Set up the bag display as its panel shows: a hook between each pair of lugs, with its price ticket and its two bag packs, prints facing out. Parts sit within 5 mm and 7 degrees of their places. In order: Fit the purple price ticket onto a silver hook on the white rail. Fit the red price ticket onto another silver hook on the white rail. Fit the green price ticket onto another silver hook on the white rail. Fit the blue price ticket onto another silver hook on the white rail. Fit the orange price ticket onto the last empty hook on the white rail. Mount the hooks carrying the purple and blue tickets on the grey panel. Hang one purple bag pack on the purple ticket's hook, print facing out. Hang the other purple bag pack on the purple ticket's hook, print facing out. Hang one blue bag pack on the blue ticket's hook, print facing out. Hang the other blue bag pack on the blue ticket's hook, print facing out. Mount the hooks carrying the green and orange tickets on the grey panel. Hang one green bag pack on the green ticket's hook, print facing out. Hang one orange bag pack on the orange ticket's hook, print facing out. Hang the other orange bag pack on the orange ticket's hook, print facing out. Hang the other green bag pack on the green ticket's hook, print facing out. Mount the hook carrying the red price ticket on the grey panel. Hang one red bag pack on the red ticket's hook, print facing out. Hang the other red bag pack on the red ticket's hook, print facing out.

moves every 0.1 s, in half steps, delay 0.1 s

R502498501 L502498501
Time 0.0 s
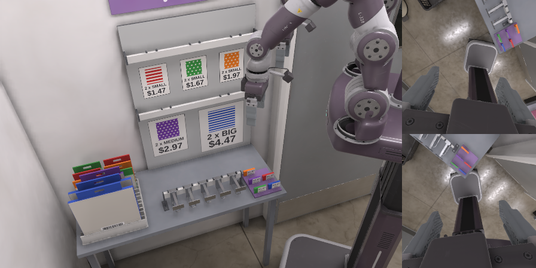C538 R563636533501600500536500593094e623543532 L532649467501600500536499593094e581545450

B500502498
B500508493
B501515486
B501523478
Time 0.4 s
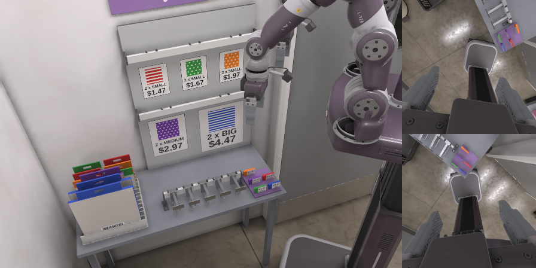C538 R564636533501600499537500593094e623543530 L531649467501600500537500593094e581546450

B502531471
B503539464
B503545459
R499500496 B504550453
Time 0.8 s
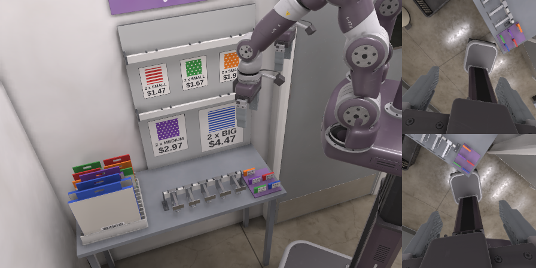C538 R562635526501600499546500589094e621543520 L524649464501600500546500589094e573546443

B505555448
B505560443
B505564440
B506567437
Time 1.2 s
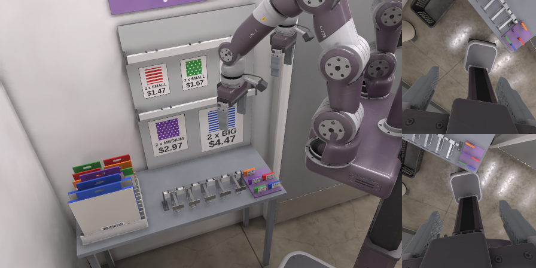C538 R559636514500600499561500579094e615543496 L510649460501600500561500579094e552546429

B507569435
B507571434
B507571434
L499500502 B507571433
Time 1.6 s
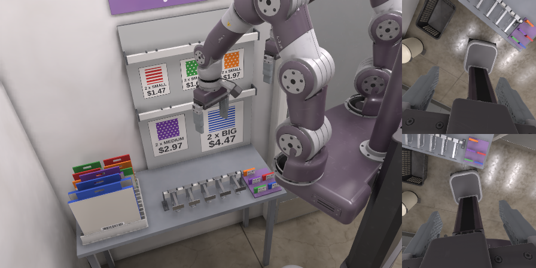C538 R553636503500600499573500568094e607543479 L495649457501600500573500568094e535546422

B507569435
B506567437
B506564440
B505560444
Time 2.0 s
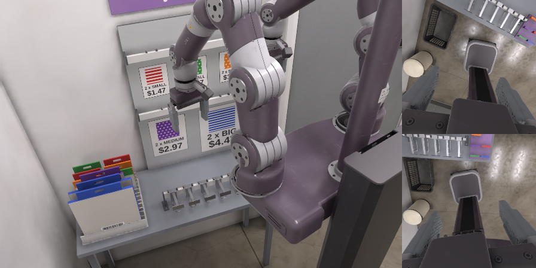C538 R542636491500600499586500551094e589543454 L477649459501600500586499551094e506546416

B505555448
B504549453
B503544459
B502538465
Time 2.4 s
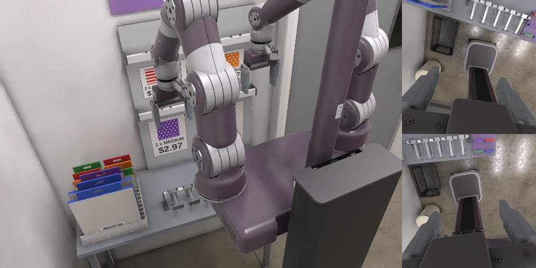C538 R535636486500600499592500540094e578543444 L466649462501600500592499540094e491546415

B502530472
B502522479
B501514486
B500507494
